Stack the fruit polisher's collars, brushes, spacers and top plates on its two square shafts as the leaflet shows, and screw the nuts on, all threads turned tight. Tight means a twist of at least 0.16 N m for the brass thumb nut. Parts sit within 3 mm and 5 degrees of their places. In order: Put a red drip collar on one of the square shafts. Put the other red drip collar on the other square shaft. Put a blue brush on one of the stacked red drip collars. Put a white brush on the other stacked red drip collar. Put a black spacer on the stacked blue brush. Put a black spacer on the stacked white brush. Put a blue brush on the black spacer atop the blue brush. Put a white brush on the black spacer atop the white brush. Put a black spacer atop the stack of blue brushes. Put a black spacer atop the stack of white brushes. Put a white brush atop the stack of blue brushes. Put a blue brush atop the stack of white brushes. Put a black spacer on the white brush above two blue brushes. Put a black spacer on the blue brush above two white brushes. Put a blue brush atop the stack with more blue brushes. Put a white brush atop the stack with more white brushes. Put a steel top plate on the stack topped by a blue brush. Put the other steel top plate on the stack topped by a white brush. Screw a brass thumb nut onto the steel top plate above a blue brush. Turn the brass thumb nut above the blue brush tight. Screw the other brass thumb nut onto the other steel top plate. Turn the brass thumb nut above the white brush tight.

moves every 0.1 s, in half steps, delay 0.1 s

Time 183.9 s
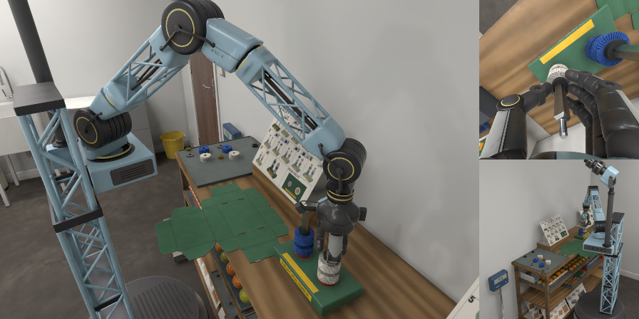C527 R561647405500600502523498597028t500476676i530518677m500527679r470518677e479508445

hold
R500498500t500504499m500494498
Rt500501500m500499500
Rt500499500i500501500m500501500r500501500
R500496500
R500484500t500499500i500502500m500501500r500502500
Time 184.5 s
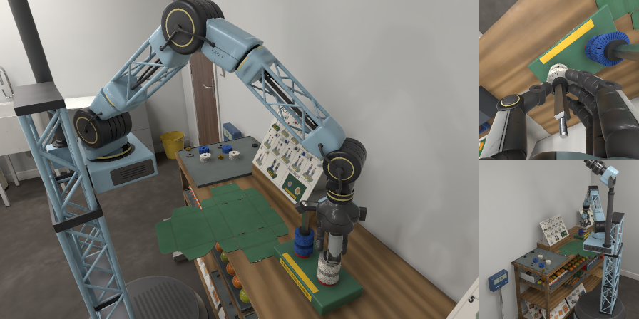C527 R561647405500600502523498597031t500474676i530519677m500529679r470519677e478508445

R499466503499500498500t500499500i500502500r500502500
R497436507499502498500t500495499i500506500m500505499r500506500e480464520
R495410515500504500500t500491500i500511501m500507499r500511501e472452530
R488402534500506500500t500489500i500514501m500509499r500514501
